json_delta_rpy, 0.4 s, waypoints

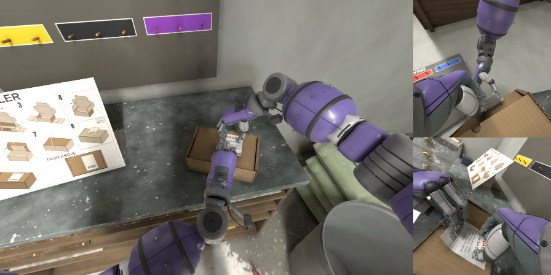R 564 -9 90, -5 1 -100, 8 100 0, 32, tips 16 22 125, 21 70 125, 4 69 124, -13 71 122. L 491 -6 98, 83 -3 -56, -56 2 -83, 0, tips 16 -43 122, 22 -54 125, 4 -55 124, -13 -52 121. Base. Head 9 49. Camera 148 12 566, 65 10 -76, 15 -99 0

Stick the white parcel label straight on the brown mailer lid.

{"right": {"position": {"x": 0.0, "y": -0.2, "z": -4.0}, "rotation": {"roll": 0.0, "pitch": 0.1, "yaw": 0.0}, "grip": 0.33, "thumb": {"thumb_x": -0.2, "thumb_y": 1.3, "thumb_z": -0.1}, "index": {"index_x": 0.0, "index_y": 0.1, "index_z": 0.0}, "middle": {"middle_x": 0.0, "middle_y": 1.5, "middle_z": 0.8}, "ring": {"ring_x": 0.0, "ring_y": 0.3, "ring_z": 0.0}}, "left": {"position": {"x": 4.1, "y": 0.4, "z": 4.9}, "rotation": {"roll": 0.0, "pitch": 0.1, "yaw": -0.2}, "thumb": {"thumb_x": 0.1, "thumb_y": 1.6, "thumb_z": -0.6}, "index": {"index_x": 0.0, "index_y": -2.2, "index_z": -0.7}, "middle": {"middle_x": 0.0, "middle_y": -2.1, "middle_z": -0.6}, "ring": {"ring_x": 0.0, "ring_y": -2.0, "ring_z": -0.1}}}
